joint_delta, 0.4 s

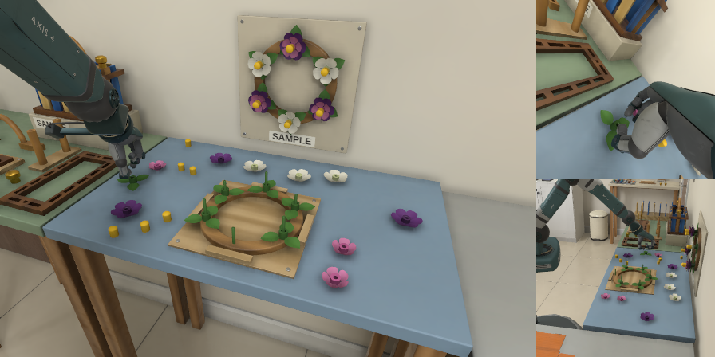R joints 2 28 106 9 0, 646 -10 24, 0 0 -100, 100 -4 0, 9, tips 18 30 106, 18 64 108, 6 43 74. Torso joints 487. Base. Camera -1 -280 407, 85 -4 -52, -4 -100 2

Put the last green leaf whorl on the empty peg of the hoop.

R500521507472501499t500500500i500500500m500500500 B500500500
